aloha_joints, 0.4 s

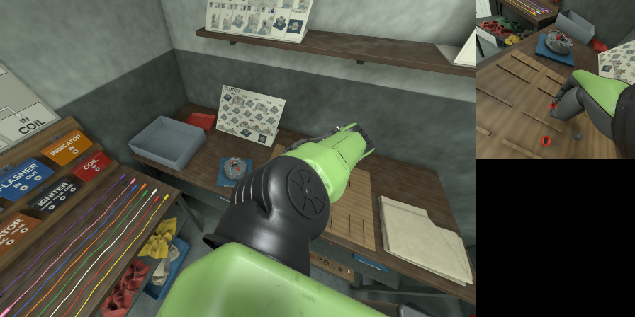R joints -62 59 43 54 62, -9 -613 66, -9 12 -99, 100 2 -9, 4, tips 15 34 125, 16 61 126, 7 44 66, -10 41 59. Torso joints 890. Base. Head -66 52. Camera 80 -69 788, 25 -56 -79, -91 -41 0
[-1.079, 1.023, 0.752, 0.947, 1.079, 0.04, 0.015, 0.034, 0.125, 0.016, 0.061, 0.126, 0.007, 0.044, 0.066, -0.010, 0.041, 0.059, 0.890, 0.000, 0.000, 0.000, -1.153, 0.909]

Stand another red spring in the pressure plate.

[-1.095, 1.197, 0.963, 0.619, 1.361, 0.00, 0.017, 0.042, 0.123, 0.017, 0.054, 0.124, 0.006, 0.044, 0.066, -0.010, 0.041, 0.059, 0.889, 0.000, 0.000, 0.000, -1.152, 0.909]
